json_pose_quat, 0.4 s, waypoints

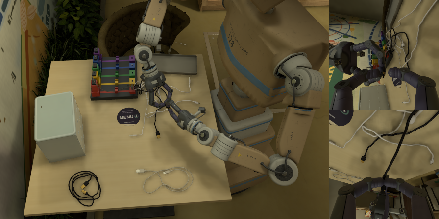R 423 42 98, -20 52 -83, -92 -38 -2, 0, tips 0 -8 131, 0 7 131. L 417 55 104, 33 -91 -26, -22 20 -96, 14, tips 0 16 130, 0 -15 130. Base. Camera 685 730 1124, -20 -53 -82, -94 34 1
{"right": {"position": [0.423, 0.042, 0.098], "rotation": [0.168, -0.797, 0.530, 0.237], "gripper": 0.000, "thumb": [0.000, -0.008, 0.131], "index": [0.000, 0.007, 0.131]}, "left": {"position": [0.417, 0.055, 0.104], "rotation": [0.063, -0.191, 0.771, -0.605], "gripper": 0.014, "thumb": [0.000, 0.016, 0.130], "index": [0.000, -0.015, 0.130]}, "base": [0.000, 0.000, 0.000]}

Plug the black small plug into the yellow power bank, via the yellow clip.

{"right": {"rotation": [0.165, -0.797, 0.531, 0.236], "thumb": [0.000, 0.004, 0.122], "index": [0.000, -0.013, 0.117]}, "left": {"position": [0.416, 0.055, 0.105], "gripper": 0.008, "thumb": [0.000, 0.011, 0.130], "index": [0.000, -0.010, 0.130]}}
